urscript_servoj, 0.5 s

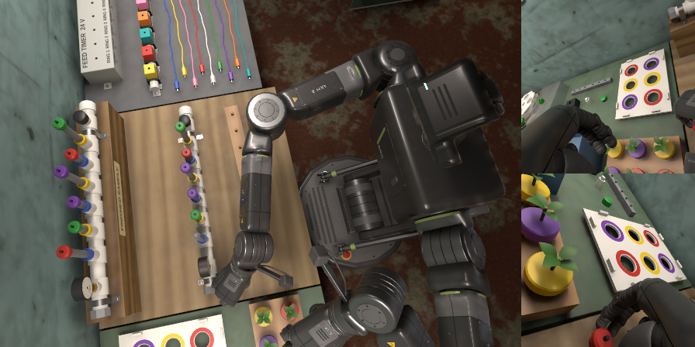R joints 97 -9 -93 69 65 -57 40, 529 222 23, 0 0 -100, 71 70 0, 20, tips 15 28 125, 24 63 126, 6 63 126, -10 40 66, -21 39 60. L joints 140 66 -91 127 88 -108 85, 397 301 258, 0 0 -100, -86 -50 0, 40, tips 15 -19 124, 24 -74 125, 6 -75 126, -10 -40 66, -21 -39 59. Torso joints 181. Base. Camera 464 193 991, -6 -27 -96, -98 19 0
servoj([1.6903, -0.1492, -1.6165, 1.1976, 1.1431, -0.9882, 0.7060]) # right
rq_move(201) # right
set_thumb([0.015, 0.028, 0.125]) # right
set_index([0.024, 0.063, 0.126]) # right
set_middle([0.006, 0.063, 0.126]) # right
set_ring([-0.010, 0.040, 0.066]) # right
set_little([-0.021, 0.039, 0.060]) # right
servoj([2.4509, 1.1540, -1.5848, 2.2208, 1.5307, -1.8923, 1.4763]) # left
rq_move(148) # left
set_thumb([0.015, -0.019, 0.124]) # left
set_index([0.024, -0.074, 0.125]) # left
set_middle([0.006, -0.075, 0.126]) # left
set_ring([-0.010, -0.040, 0.066]) # left
set_little([-0.021, -0.039, 0.059]) # left
set_torso([0.181])
set_base([0.000, 0.000, 0.0000])

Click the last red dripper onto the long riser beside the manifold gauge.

servoj([1.8515, -0.1645, -1.5449, 1.2122, 1.1834, -1.1864, 0.9123]) # right
rq_move(246) # right
set_thumb([0.016, 0.044, 0.120]) # right
set_index([0.022, 0.053, 0.123]) # right
set_middle([0.006, 0.056, 0.122]) # right
set_ring([-0.010, 0.040, 0.061]) # right
set_little([-0.020, 0.040, 0.054]) # right
servoj([2.4473, 1.1548, -1.5871, 2.2230, 1.5279, -1.8895, 1.4778]) # left
set_thumb([0.015, -0.019, 0.125]) # left
set_index([0.024, -0.075, 0.125]) # left
set_ring([-0.010, -0.040, 0.067]) # left
set_torso([0.182])
